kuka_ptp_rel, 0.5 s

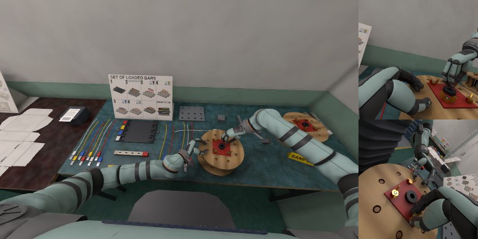R joints 29 57 -35 100 116 -82 -35, 398 -230 127, 0 0 -100, 4 100 0, 6, tips 10 30 104, 19 44 104, 7 52 106. L joints 27 23 -71 102 -26 -40 148, 363 -109 117, 13 -89 -44, -98 -6 -18, 23, tips 16 -25 103, 20 -60 105, 8 -61 105. Torso joints 385. Base. Head 3 49. Camera 75 4 664, 65 3 -76, 5 -100 0

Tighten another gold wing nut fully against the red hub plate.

R: PTP_REL {A1 -5.28, A2 1.83, A3 2.16, A4 7.22, A5 -13.78, A6 11.13, A7 16.18}
R: GRIP(0.0)
R: SET_thumb({thumb_x 1.5, thumb_y 0.4, thumb_z -0.1})
R: SET_index({index_x 0.4, index_y 1.1, index_z 0.9})
L: PTP_REL {A1 -0.04, A2 -0.02, A3 0.00, A4 -0.06, A5 -0.10, A6 0.06, A7 0.03}
L: GRIP(28.1)
